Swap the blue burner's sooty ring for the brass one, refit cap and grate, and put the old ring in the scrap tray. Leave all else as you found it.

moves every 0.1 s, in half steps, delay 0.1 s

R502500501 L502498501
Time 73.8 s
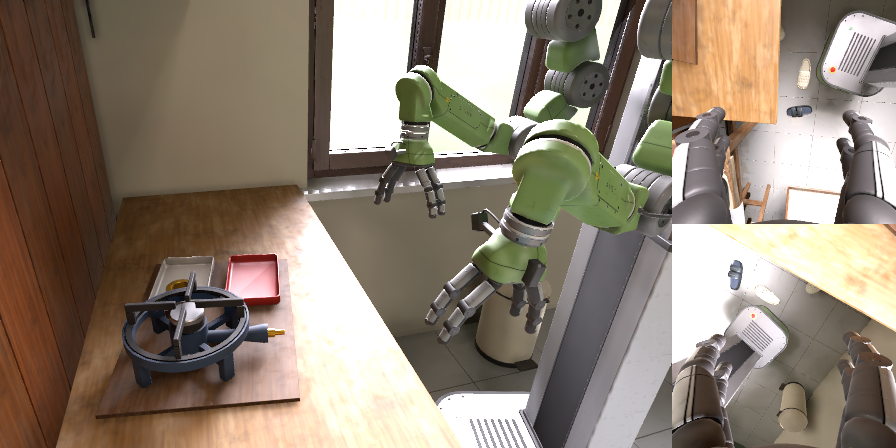C527 R546604483500599484428511568126t518426647i518574647m482574647r482426647e614572511 L557604379486599507594511532126t518574647i518426647m482426647r482574647e625569415

hold
R502498501 Le497510497
L502500501
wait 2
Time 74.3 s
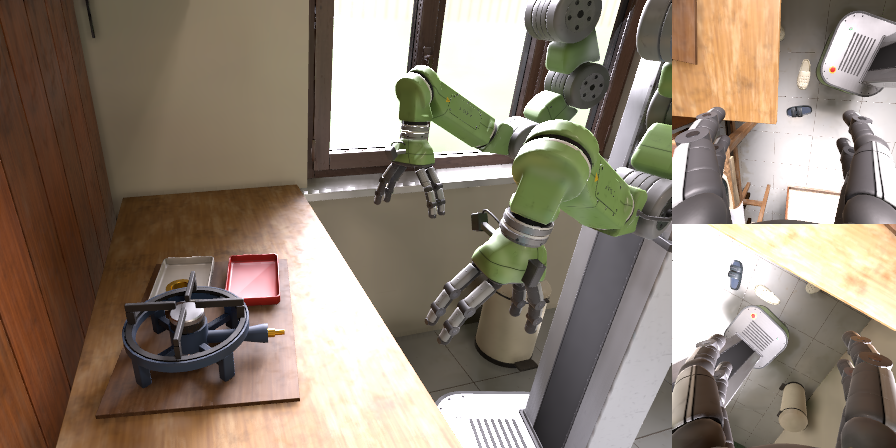C527 R546604483500599484428511568126t518426647i518574647m482574647r482426647e614572511 L557604379486599507594511532126t518574647i518426647m482426647r482574647e624571415

hold
B500498502
B503491511
B507478526
B512464543
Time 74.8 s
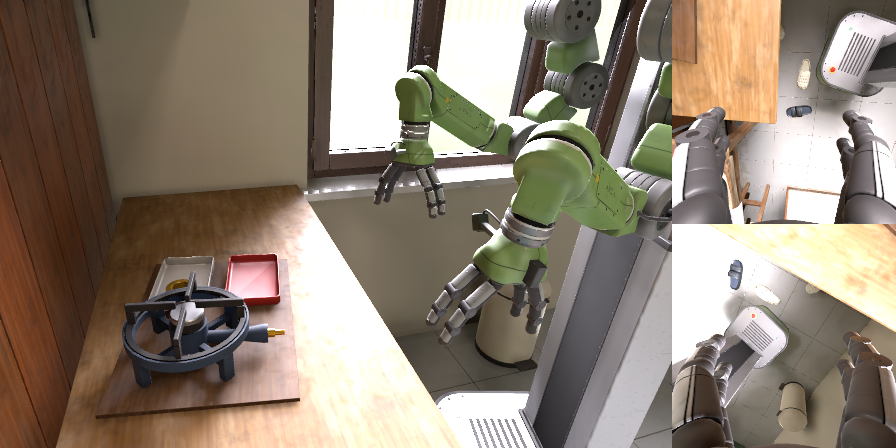C527 R546604483501599484427511567126t518426647i518574647m482574647r482426647e613572512 L558604378486599507594511533126t518574647i518426647m482426647r482574647e624571416

B516453557
B520446565
B521443569
B521444568
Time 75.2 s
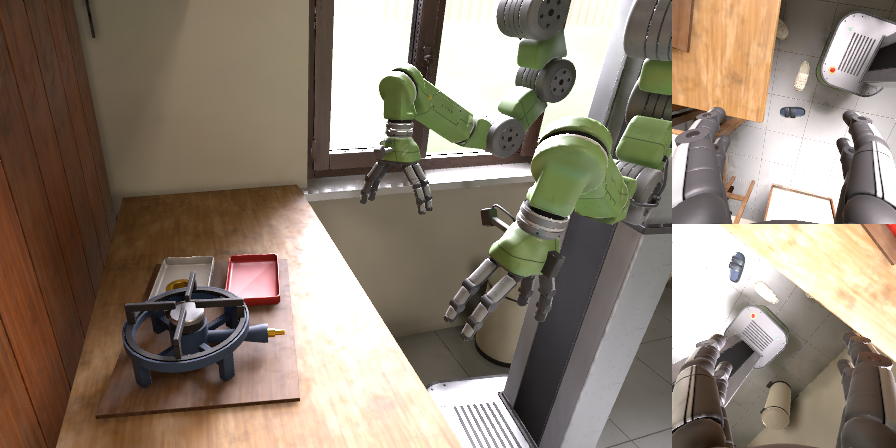C527 R537604486503599484418511556126t518426647i518574647m482574647r482426647e600572525 L565604385485599505588511547126t518574647i518426647m482426647r482574647e625570432

B519449563
B516456554
B511468541
B506480525
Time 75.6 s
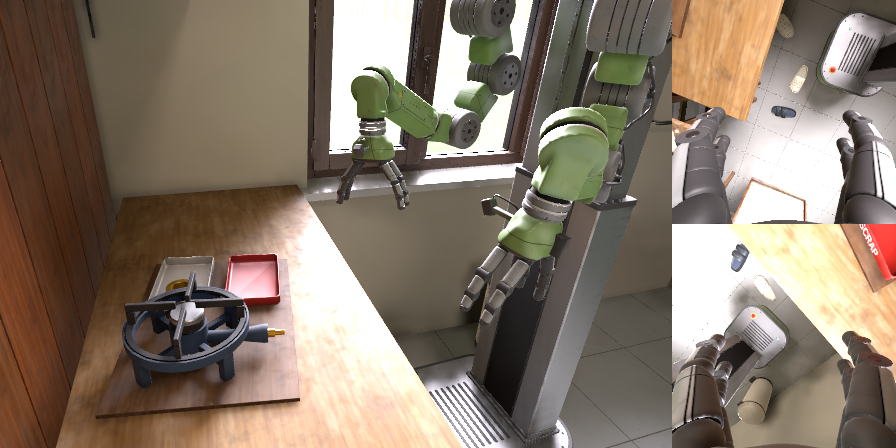C527 R523604488506599485408512538126t518426647i518574647m482574647r482426647e577572538 L571604395485599502577511563126t518574647i518426647m482426647r482574647e621571453

B503491511
B506491511
B514482523
B524470538
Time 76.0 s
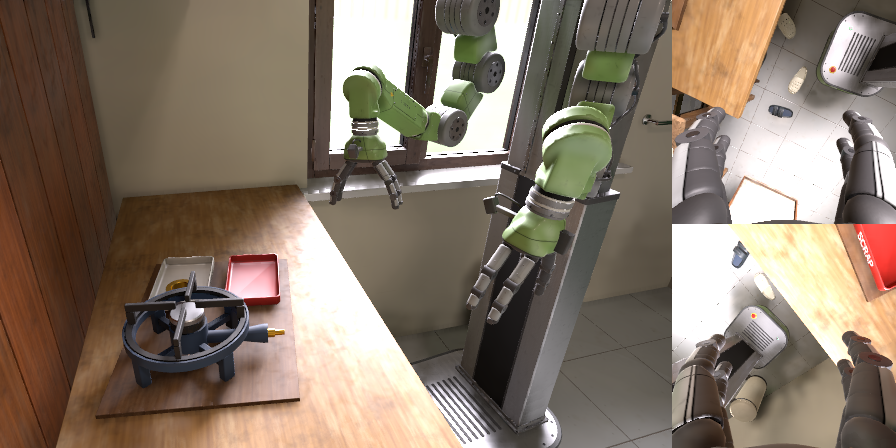C527 R522603486506599486406511534126t518426647i518574647m482574647r482426647e570572540 L573604395484599501574511567126t518574647i518426647m482426647r482574647e619571457

B531461549
B537454558
B539451562
B540451562
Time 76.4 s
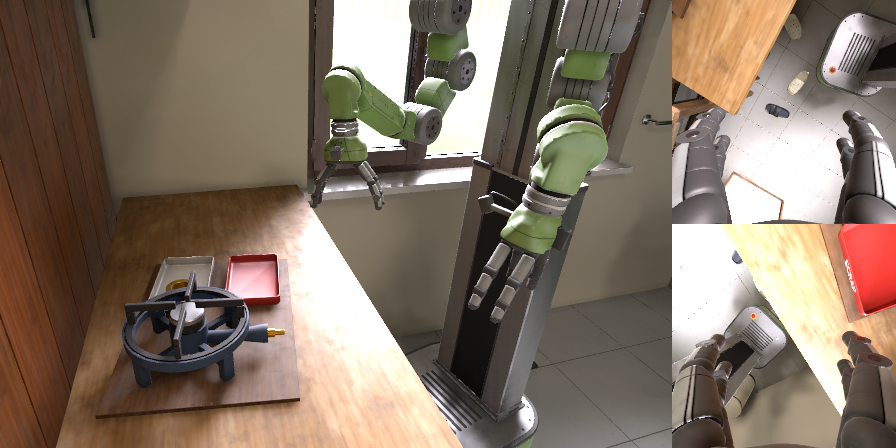C527 R505604483509599486403511519126t518426647i518574647m482574647r482426647e545572542 L570604400485599499563511577126t518574647i518426647m482426647r482574647e606570467

B537455558
B532461551
B524470540
B516480526
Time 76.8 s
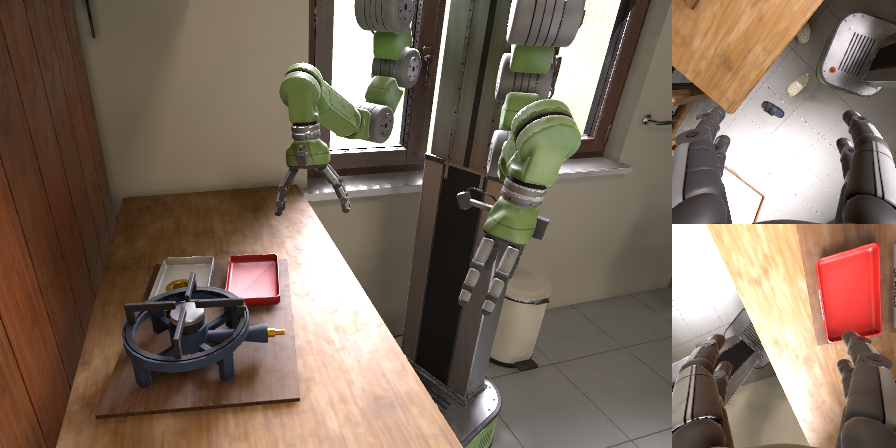C527 R490604475511599488401512505126t518426647i518574647m482574647r482426647e525572541 L566604403485599497551511585126t518574647i518426647m482426647r482574647e595571474

B507491512
hold
hold
hold
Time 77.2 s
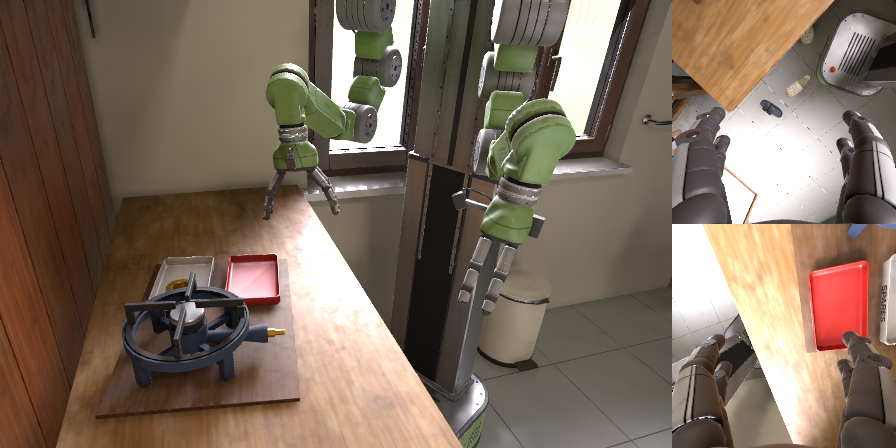C527 R487604472511599489401511500126t518426647i518574647m482574647r482426647e518572540 L566604404485599496547511588126t518574647i518426647m482426647r482574647e591570476

hold
hold
hold
hold
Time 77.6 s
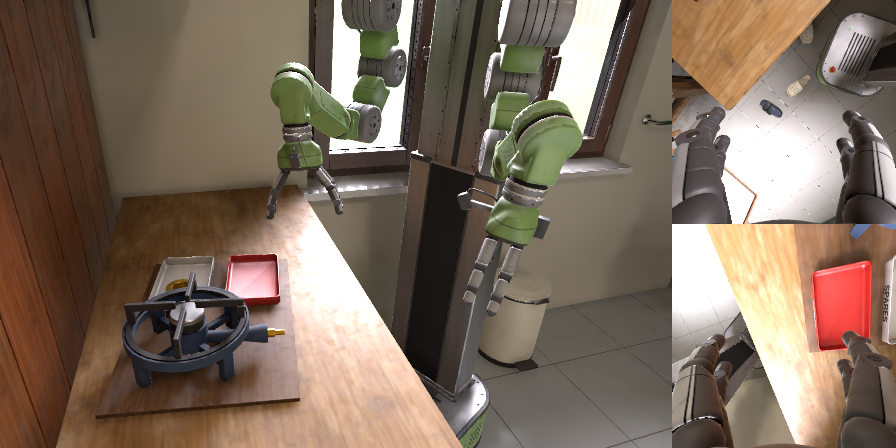C527 R487604472511599489401511500126t518426647i518574647m482574647r482426647e518572539 L566604404485599496547511588126t518574647i518426647m482426647r482574647e591571476

hold
hold
hold
R501506502e499508498 L500506500e499508498
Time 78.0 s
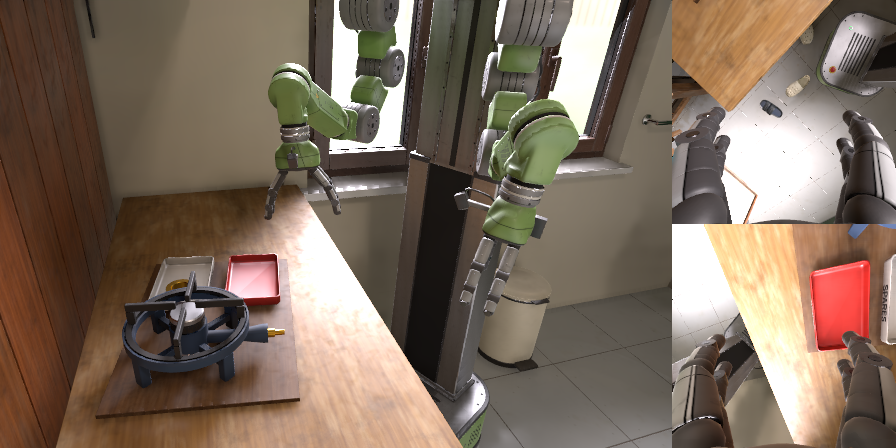C527 R487604472511599489401511500126t518426647i518574647m482574647r482426647e518572539 L566604404485599496547511588126t518574647i518426647m482426647r482574647e591570476

R498522501e499522498 L498520501e499522498
R498538501e500536500 L499536503e500536500
R501548502e500546500 L501548502e501546502
R501556502e501554502 L501558502e501552502
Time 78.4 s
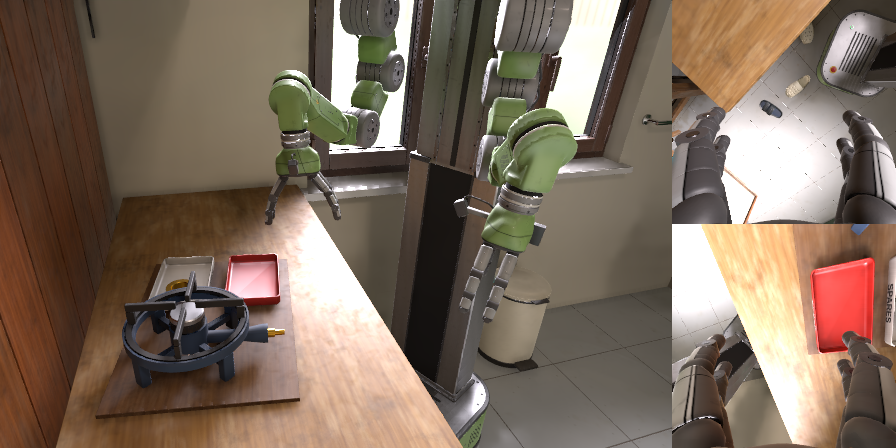C527 R487610472511599489401511500126t518426647i518574647m482574647r482426647e518579539 L566609404485599496547511588126t518574647i518426647m482426647r482574647e591577476

R501554502e500552500 L501554502e501552502
R501546502e500548500 L501546502e500548500
R501544502e500546500 L501544502e500546500
R501544502e500546500 L501544502e500546500
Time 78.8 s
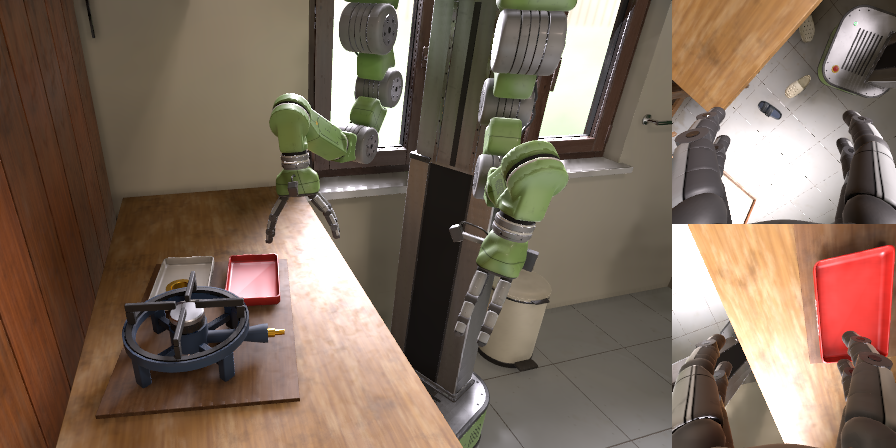C527 R487621472511599489401511500126t518426647i518574647m482574647r482426647e518589539 L566621404485599496547511588126t518574647i518426647m482426647r482574647e591588476

R501542502e500544500 L501542502e500544500
R501536502e500538500 L501534502e499540498
R501522502e499526498 L501520502e500530496
Le499514498
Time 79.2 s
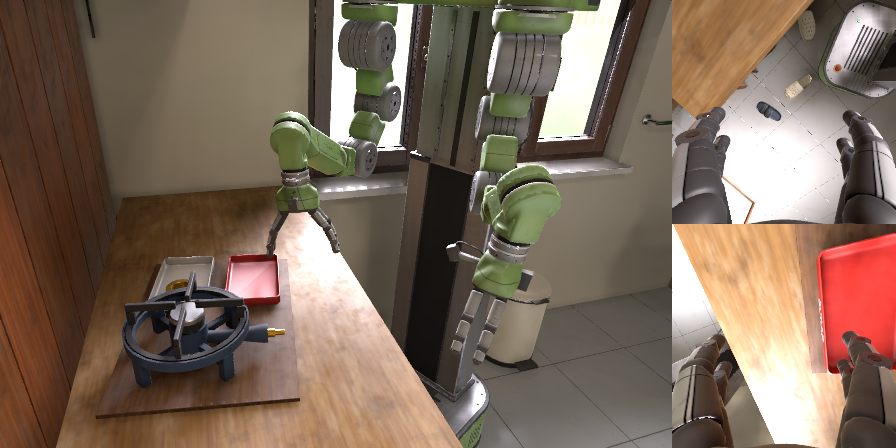C527 R487629472511599489401511500126t518426647i518574647m482574647r482426647e518597539 L566629404485599496547511588126t518574647i518426647m482426647r482574647e591596476

hold
hold
hold
R483492489497484506500t500502500i500498500m500498500r500502500 L478492494497508499500t500498500i500502500m500502500r500498500
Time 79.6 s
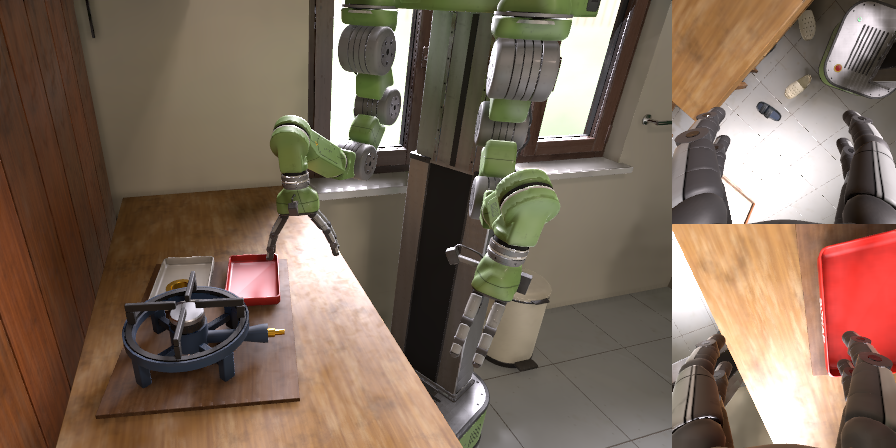C527 R487629472511599489401511500126t518426647i518574647m482574647r482426647e518597539 L566629404485599496547511588126t518574647i518426647m482426647r482574647e591596476

R464482476496466514500t500508500i500492500m500492500r500508500 L456484485496516500500t500492500i500508500m500508500r500492500
R451474468494452519500t500512500i500488500m500488500r500512500 L429474479491524500500t500488500i500512500m500512500r500488500
R444470464495444523500t500511500i500489500m500489500r500511500 L411468478488530499500t500489500i500511500m500511500r500489500
R442468465495442525500t500508499i500489499m500489499r500511499 L400464484488536499500t500491500i500511500m500511500r500489500
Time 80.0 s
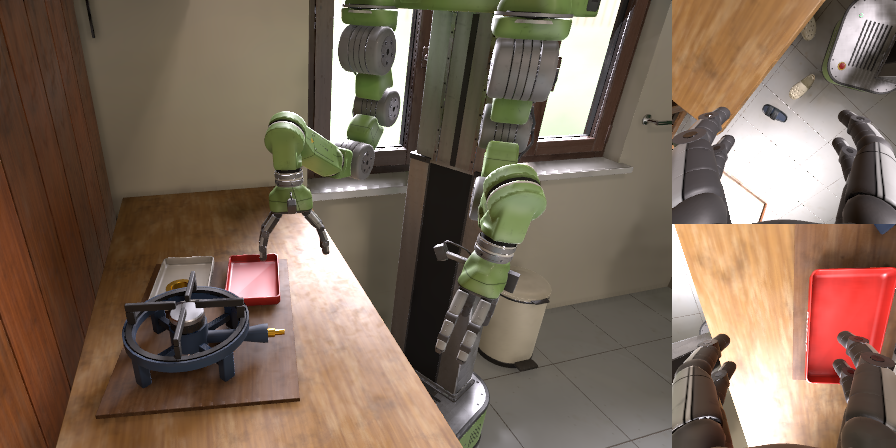C527 R479626467504599488403501474112t518436647i518564647m482564647r482436647e513594533 L555625400485599493558514580112t518564647i518436647m482436647r482564647e588595469

R443468470497442524500t500506500i500489500m500489500r500511500 L399462491488536499500t500494500i500511500m500511500r500489500
R445468473500442525500t500505500i500489500m500489500r500511500 L400460500487538500500t500496500i500511500m500511500r500489500
R445468475501442527500t500506500i500488500m500488500r500512500 L399460507486538499500t500495500i500511500m500511500r500489500
R449470478501442527500t500507500i500489500m500489500r500511500 L400458513486540499500t500493500i500511500m500511500r500489500
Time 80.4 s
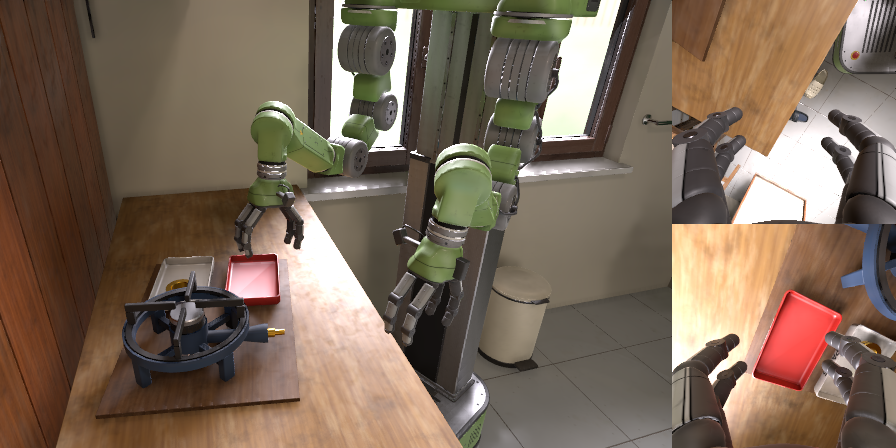C527 R466619460492599486424485437091t518444647i518551647m482551647r482449647e509590526 L534618398484598489577519561092t518556647i518448647m482448647r482552647e581592461

R449474482503442526500t500508500i500496500m500496500r500504500 L401456519486540499500t500492500i500510500m500510500r500490500
R449476486505442527500t500509500i500496500m500496500r500504500 L404456525485542497500t500492500i500505500m500505500r500495500
R451478490508442527500t500505500i500499500m500499500r500501500 L406458528484544495500t500491500i500504500m500504500r500496500
R455482497510442527500t500505500i500486499m500486499r500514499 L406462528484544495500t500499500i500501500m500501500r500499500
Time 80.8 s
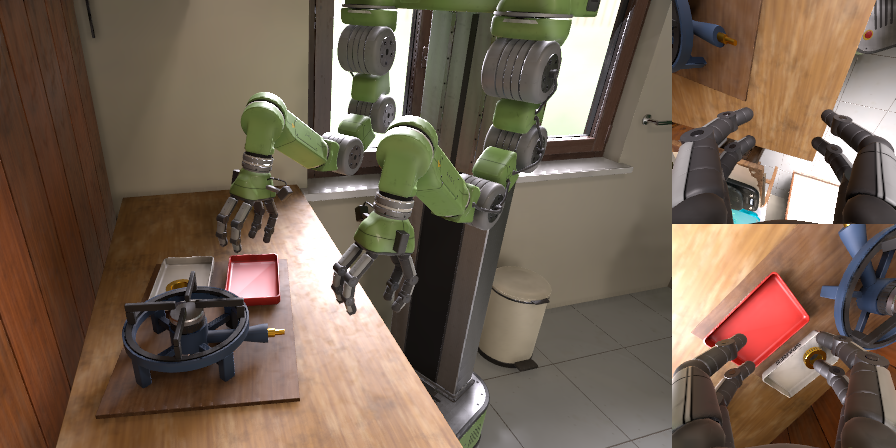C527 R456614456482597484456477413075t518452647i518544647m482544647r482456647e506588523 L516610401483597484590522537074t518548647i518458647m482458647r482542647e573590457

R457484501513444525500t500499500i500499500m500499500r500501500 L404468525484544495500t500495499i500515498m500515498r500485498
R462486509515442519500t500501500i500499500m500499500r500501500e495482503 L400478520483544493500t500499500i500501500m500501500r500499500
R466488516515440515500t500502500i500506500m500505500r500495500e493478508 L394484514485544492500t500495500
R469492522516442512500i500503500m500503500r500497500 L392490511487542493500
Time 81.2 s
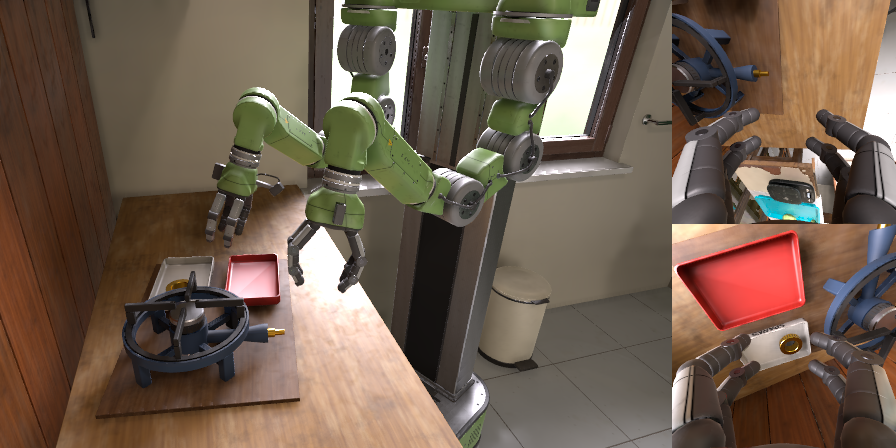C527 R446611456473595483505483402068t518455647i518539647m482539647r482461647e504584523 L492603406482596477598518499061t518543647i518465646m482465646r482535646e555586454

R470494521516444512500 L393492508489542492500t500498500
R474494514515452510500 L396494506491540491500
R479496511513460507500 L400494504492538493500
R486494508510470506500 L407494505492536493500
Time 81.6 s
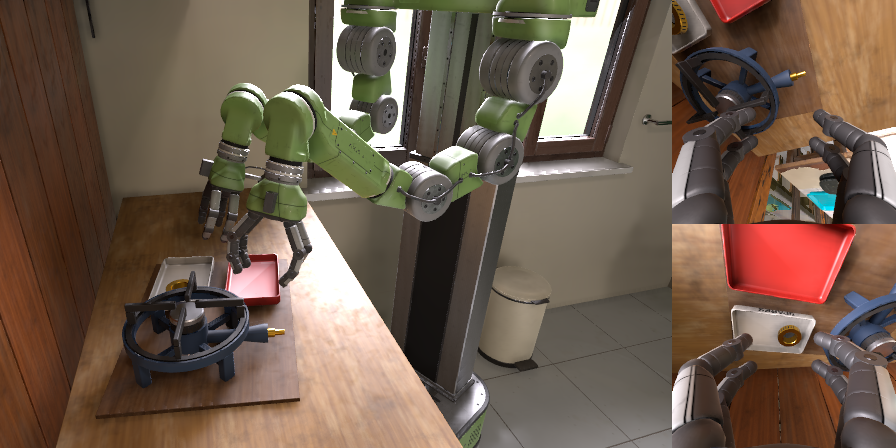C527 R439610460473595483542495409068t518458647i518542647m482542647r482459647e503582524 L469602408482595476595510469063t518540647i518460647m482460647r482540647e539580451

R491496505506478506500 L416494505493534495500
R497498504 L428496502495528496500
R501498502500496500500 L439496501495524496500
L451496502495520496500
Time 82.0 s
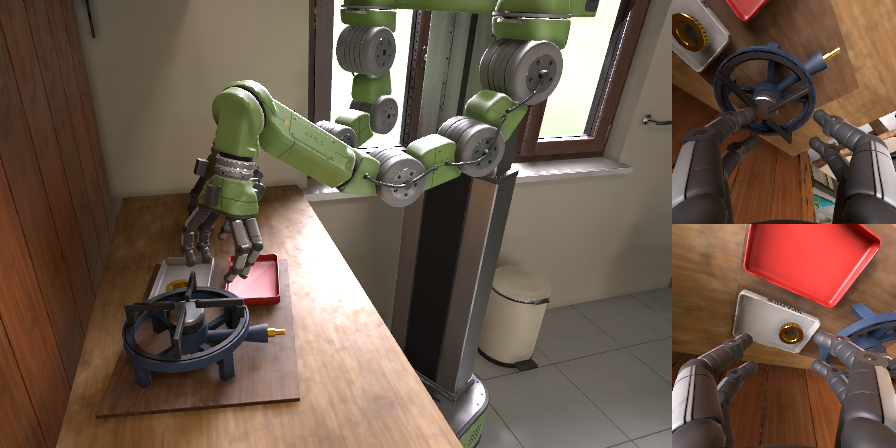C527 R437609461472594482554500416068t518458647i518542647m482542647r482458647e502581524 L452601408482595476586503448063t518540647i518460647m482460647r482540647e528572450

L460498501496516497500
R503498501 L472500499497512499500
L484498500498508501500
L494498501
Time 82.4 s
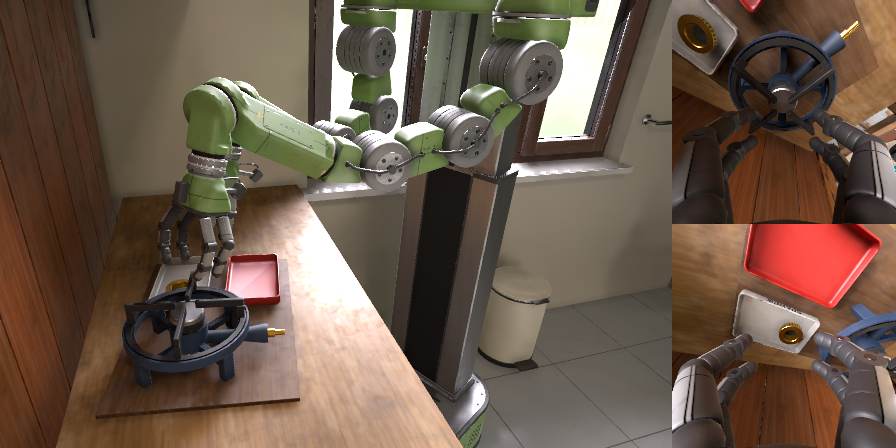C527 R437609460473595482554500416068t518458647i518542647m482542647r482458647e502581524 L443601409482595476579500439063t518540647i518460647m482460647r482540647e523567450

L500498500
hold
hold
hold
hold
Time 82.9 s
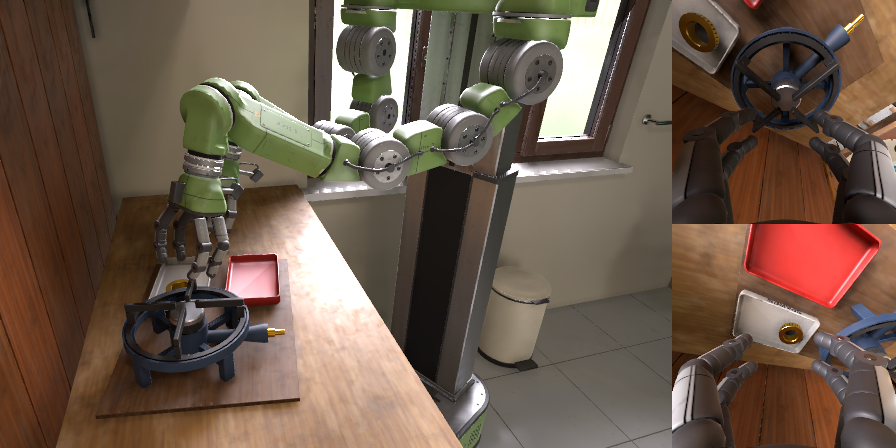C527 R437609460473595482554499416068t518458647i518542647m482542647r482458647e502581524 L442601409481595476579500439063t518540647i518460647m482460647r482540647e523567450

hold
R505496502 L505496502
hold
R503498501
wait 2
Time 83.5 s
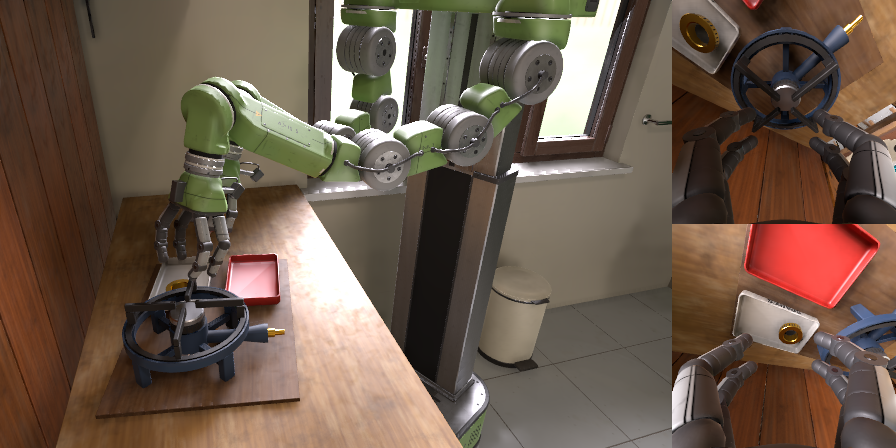C527 R438609461473595482554499416068t518458647i518542647m482542647r482458647e502581524 L443601409481595476579500439063t518540647i518460647m482460647r482540647e523567450

L499522494
L498544488500498500500
L498554488
L498550488500496500500
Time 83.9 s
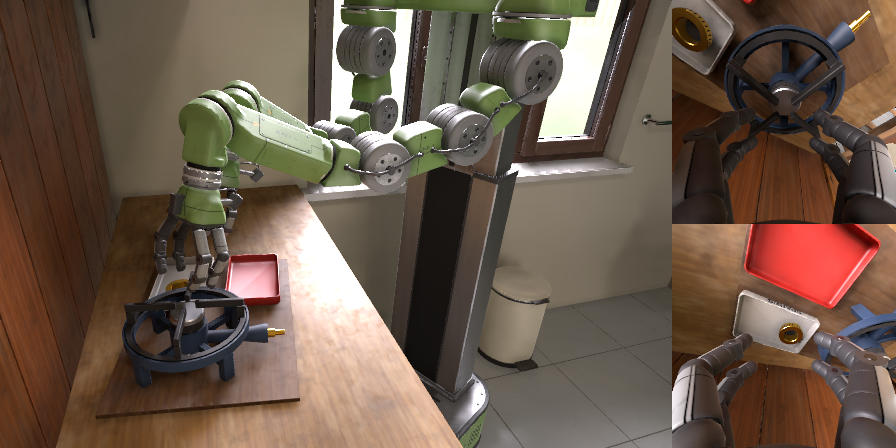C527 R438609461473595482554499416068t518458647i518542647m482542647r482458647e502581524 L442608407482595476580500439063t518540647i518460647m482460647r482540647e523569449

L500546491
L501538497
L503530501
L503524501
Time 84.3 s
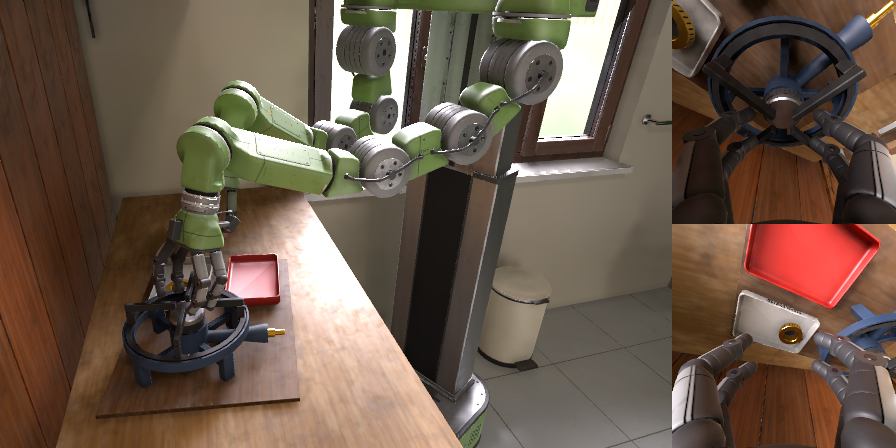C527 R438609461473595482554499416068t518458647i518542647m482542647r482458647e502581524 L441616405482595475580500441063t518540647i518460647m482460647r482540647e523570449

L503514501
L503504501
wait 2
Lt500494500i500506500m500506500r500494500
Lt500489500i500511500m500511500r500489500
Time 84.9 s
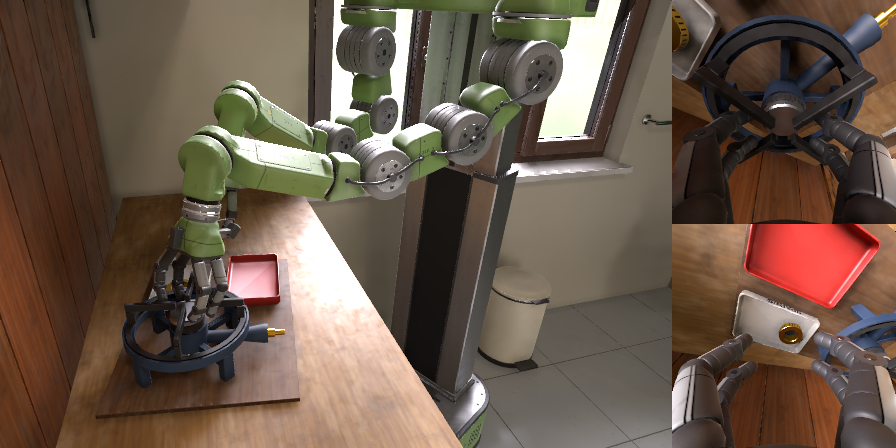C527 R438609461473595482554499416068t518458647i518542647m482542647r482458647e502581524 L441619405482595475580500441063t518540647i518460647m482460647r482540647e524571449

Lt500488500i500512500m500512500r500488500
Lt500488500i500512500m500512500r500488500
Lt500489497i500517496m500516496r500485496
Lt500477492i500534487m500534487r500468488
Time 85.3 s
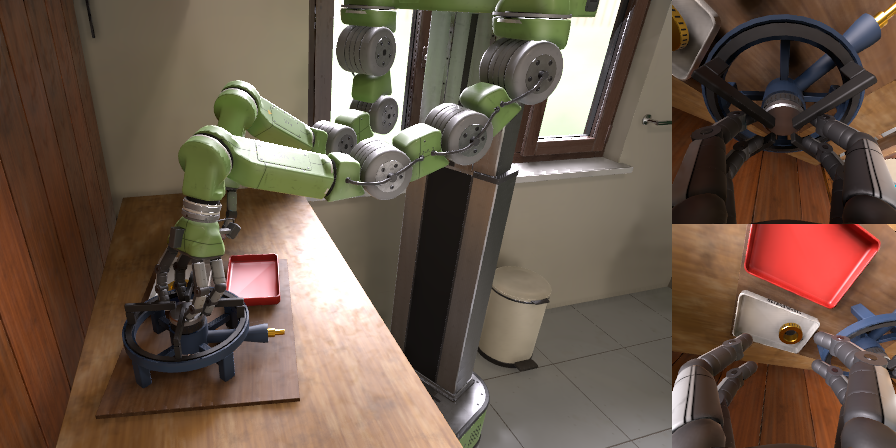C527 R438609461473595482554499416068t518458647i518542647m482542647r482458647e502581524 L441619405482595475580500440047t518531648i518468648m482468648r482531647e524571449

R503498501 Lt500467485i500547476m500547476r500456477
Lt501468486i500545477m500545477r500457478
L503484501t501470487
L503460501
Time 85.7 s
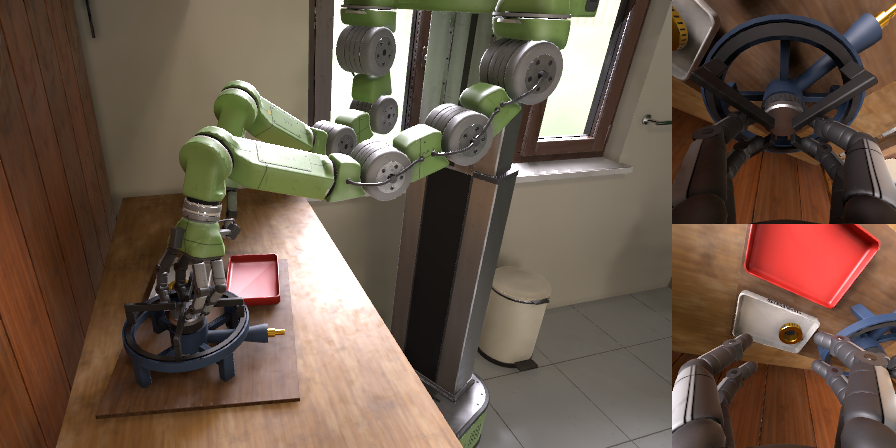C527 R438609461473595482554499416068t518458647i518542647m482542647r482458647e502581524 L441619405482595475580500440043t517528646i518469647m482469647r482529646e524572449

R503498489 L512442493m500546477
R505500468501498502500 L530436479
R505502443499496503500 L553450460
R506506419499494503500 L576470438m500545478
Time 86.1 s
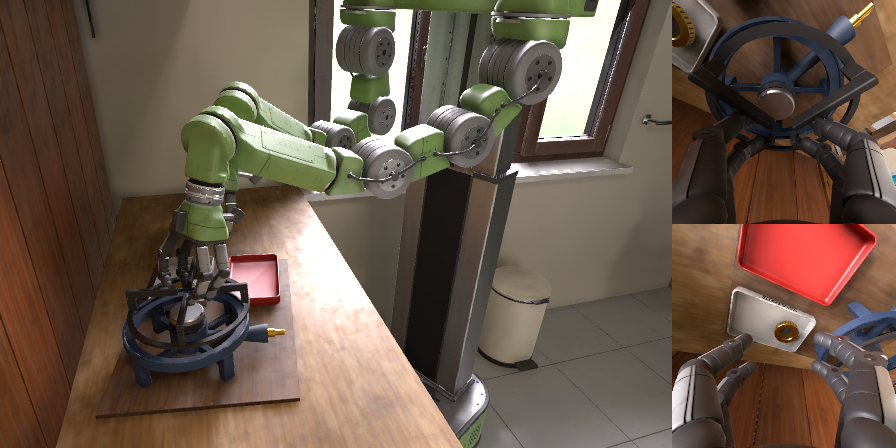C527 R438610454473594482555500417068t518458647i518542647m482542647r482458647e501581520 L447608402482595475580500440042t517528646i518470647m482469647r482529646e526571447

R507506403499494503500 L590488426
R507506396498494501500 L595496423
R507506396496492502500 L593494424
R507506403496492502500 L591494428
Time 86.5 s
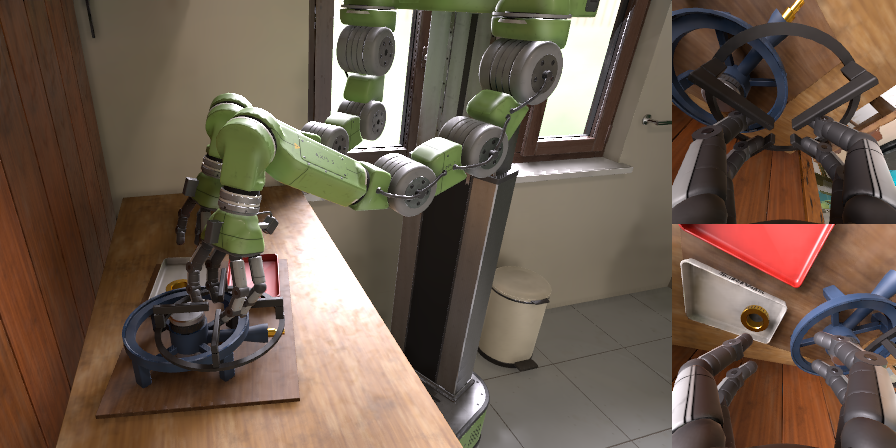C527 R438612433473594481559501419068t518458647i518542647m482542647r482458647e496577507 L465608386482595476580500440042t517528646i518470647m482469647r482529646e537577441

R507504412496494502500 L586492433
R504504420496494502500 L580494438
R505504429496494502500 L569494447
R503502439496494502500 L561496453
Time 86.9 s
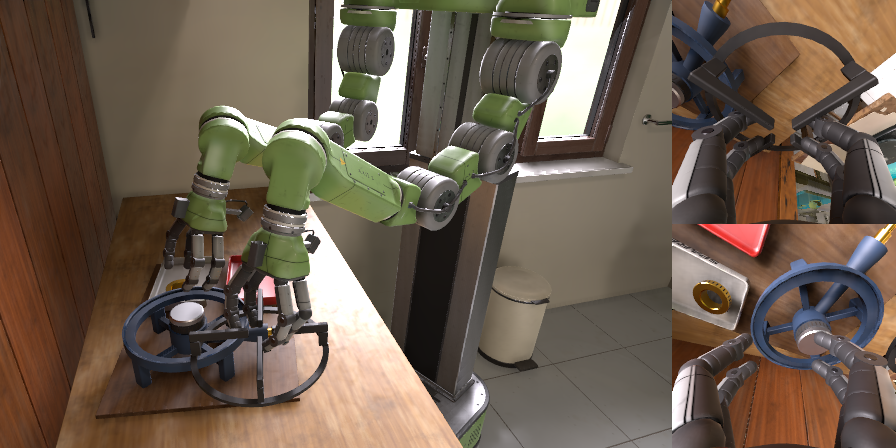C527 R439613415473594479562501422068t518458647i518542647m482542647r482458647e493572495 L481608373482595476580500440042t517528646i518470647m482469647r482529646e546580435

R504502448 L550494462
R502502458498498501500 L543494470
R502500470498498501500 L533492477
R500500479 L524494485
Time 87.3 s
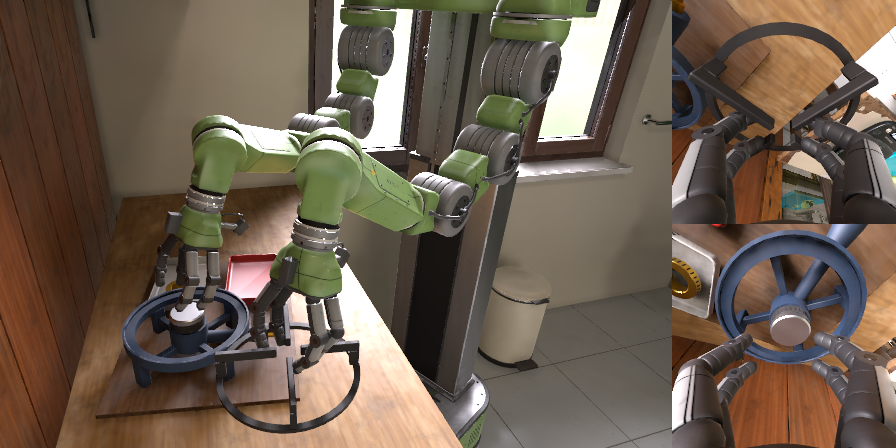C527 R439614405472594478564501423068t518458647i518542647m482542647r482458647e492568488 L490608365482595476580500440042t517528646i518470647m482469647r482529646e550581432

R501500488498498501500 L515494494t501472489i499545477m499546477r499457479
R501498497 L507494501
hold
hold
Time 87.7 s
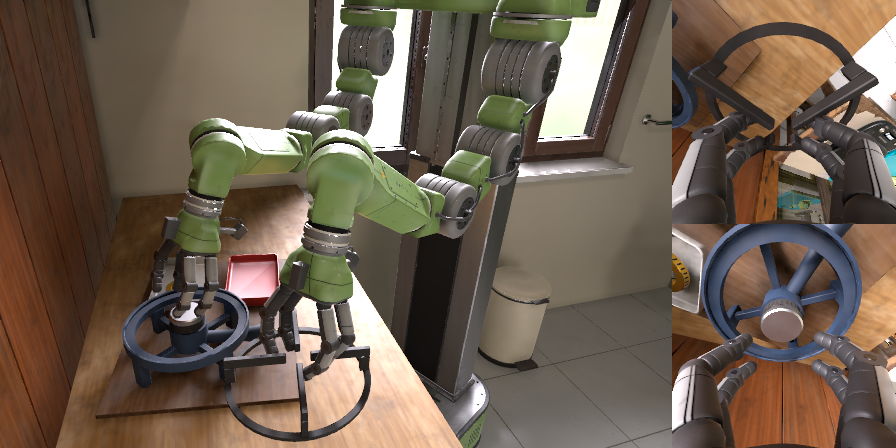C527 R439614403472593477564500424068t518458647i518542647m482542647r482458647e492567486 L492608364482595475580500440042t517528646i518470647m482469647r482529646e551581431

hold
Li499545477m499546477r499457478
Lt502472489i499545477m499546477r499457479
Li499545477m499546477r499457479
Li499545477m499546477r499457479
L502494504i499545478m499545478r499457479
Li499545478m499545478r498457479
R499498507 L500492504i498545477m498546477r498457479
Li498545477m498546477r498457479
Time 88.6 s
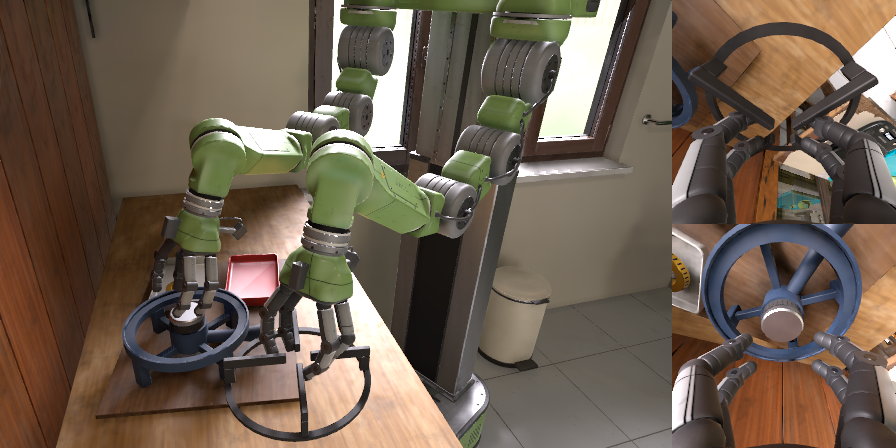C527 R439614403472593477564500424068t518458647i518542647m482542647r482458647e492567486 L492608364482595475580500440043t518528646i518470647m482469647r482529646e551581431

Li498545477m498546477r498457479
Li498545477m498545477r498457479
Li498545477m498545477r498457479
R502500504 Li498545477m498546477r498457479
R498512501 Li498545477m498546477r498457479
R493528499 Li498545477m498546477r498457479
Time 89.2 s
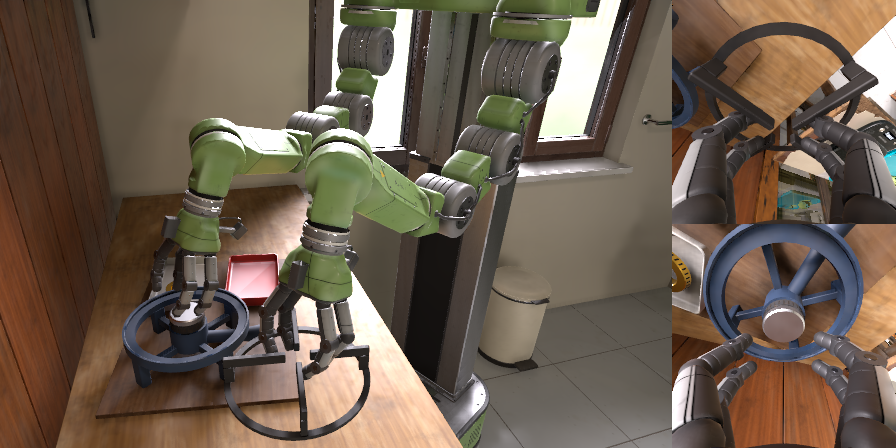C527 R439614403472593477564500424068t518458647i518542647m482542647r482458647e491568486 L492608364482595475580500440043t517528646i518470647m482469647r482529646e551581431

R494534501 L500494504i498545477m498545477r498457479
R497532504 Li498545477m498545477r498457479
R499526503 Li498545477m498546477r498457479
R500522504 Li498545477m498546477r498457479e497508495
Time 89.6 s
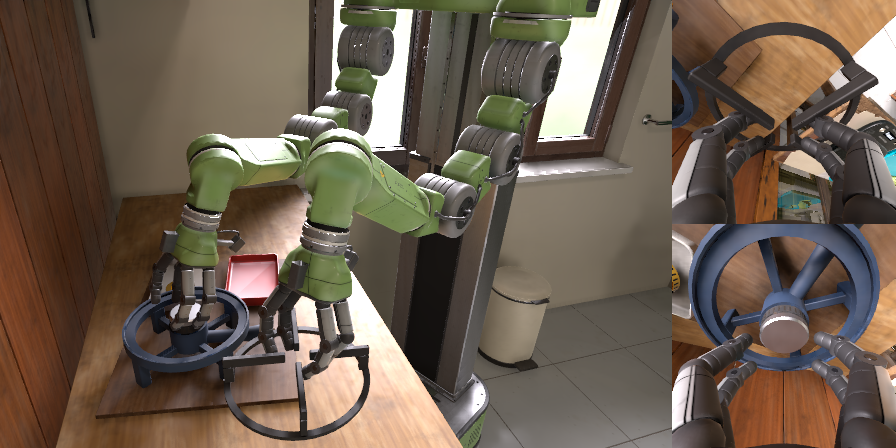C527 R438621403473593477564500424068t518458647i518542647m482542647r482458647e491569486 L492608364482595475580500440043t517528646i518470647m482469647r482529646e551581431

R502514504 Li498545477m498546477r498457479
R502504504 L502494504i498545477m498545477r498457479
Li498545477m498546477r498457479
Li498545477m498546477r498457479
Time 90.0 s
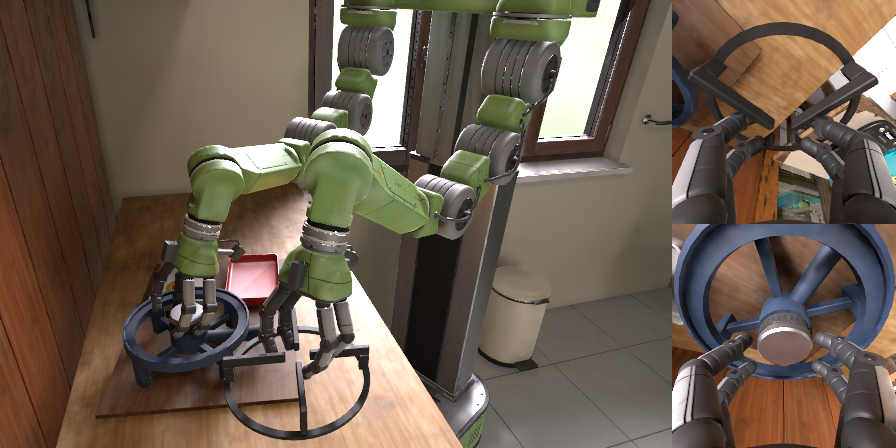C527 R438624403472593477564500424068t518458647i518542647m482542647r482458647e491570486 L492608364482595475580500440043t518528646i518470647m482469647r482529646e550581431

Rt500503500i500497500m500497500r500503500 Li498545477m498546477r498457479
Rt500508500i500492500m500492500r500508500 Li498545477m498546477r498457479
Rt500512500i500488500m500488500r500512500 Li498545477m498546477r498457479
Rt500512500i500488500m500488500r500512500 Li498545477m498546477r498457479
Rt500512500i500501500m500488500r500512500 Li498545477m498546477r498457479
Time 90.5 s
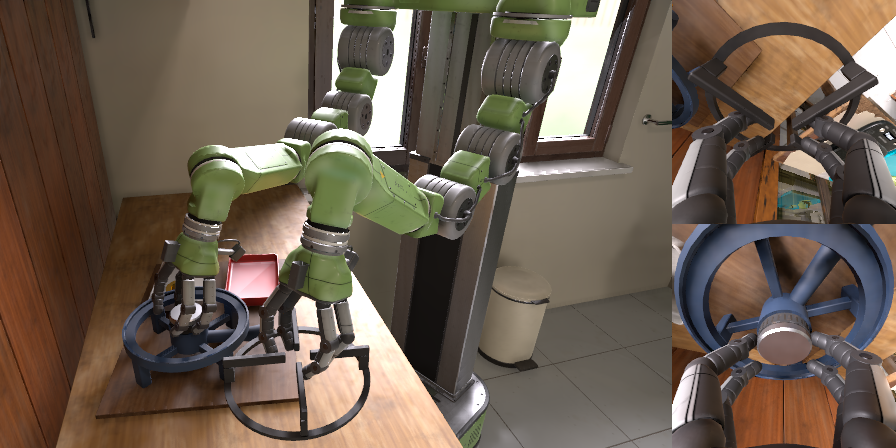C527 R438624403472593477564500424053t518466647i518535647m482532647r482468647e491570486 L492608364482595475580500440043t517528646i518470647m482469647r482529646e550581431

Rt500512497i500482496m500485496r500515496 Li498545477m498546477r498457479
Rt500523492i500463487m500471488r500529488 Li498545477m498546477r498457479
Rt500531487i500448477m500463480r500537480 Li498545477m498546477r498457479
R502492504t500531487i500450477m500472485r500528485 Li498545477m498546477r497457479
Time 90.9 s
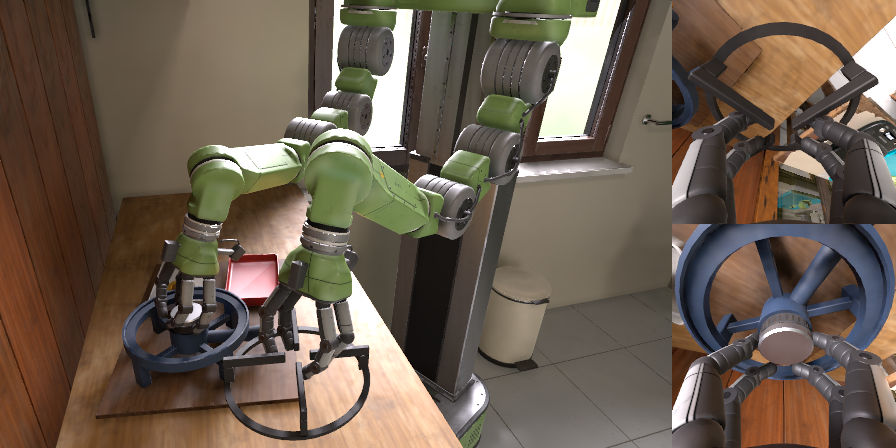C527 R438625403472593477564500424050t518469647i518535647m482510640r482490640e491570486 L492608364482595475580500440043t517528646i518470647m482469647r482529646e550581431

R501470506t500537485i500447475m500481491r500519491 Li497545477m497546477r497457479
R500448513498502501500 Li497545477m497546477r497457479
R495448546498512501500 Li497545477m497546477r497457479
R491464584500522500500 Li497545477m497546477r497457479
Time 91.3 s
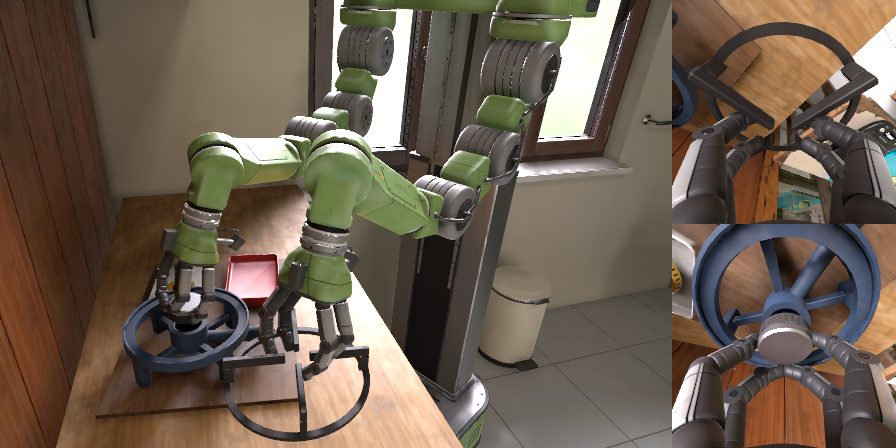C527 R438618404472593477563500423049t518469647i518535647m482505639r482495639e491570487 L492608364482595475580500440043t517528646i518470647m482469647r482529646e550581431

R488480609502530499500t500535486i500449477e512526560 Li497545477m497546477r497457479e496498497
R488492616502532499500i500450478m500483490r500517490e512528564 Li497545477m497546477r497457479
R487500619502534499500e514530563 Li497545477m497546477r497457479e496498497
R485500620500534500500t500534487i500451479m500484491r500516491e514528563 Li497545477m497546477r497457479e496500497
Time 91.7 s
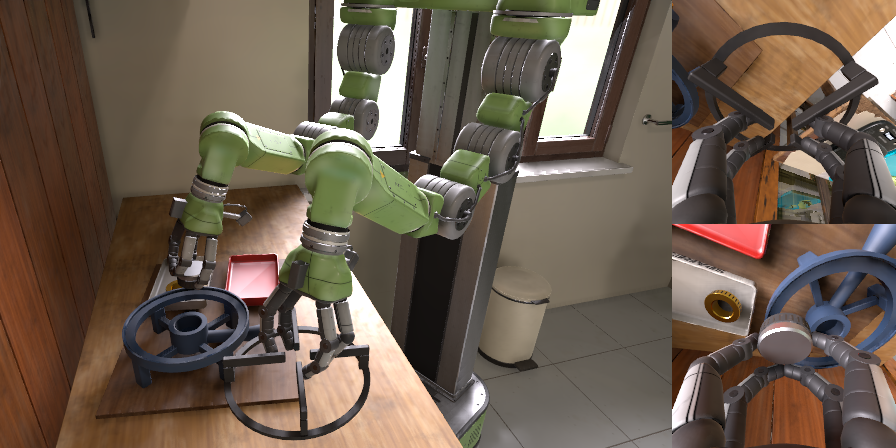C527 R435615429467593484544500410050t519469647i518535647m482505640r482495639e495578503 L492608364482595475580500440043t517528646i518470647m482469647r482529646e550581431

R486502617502534499500 Li497545477m497546477r497457479
R486506617502532499500t500533487 Li497545477m497546477r497457479
R486516617502524499500 Li497545477m497546477r497457479
R486526617503516501500 Li497545477m497546477r497457479
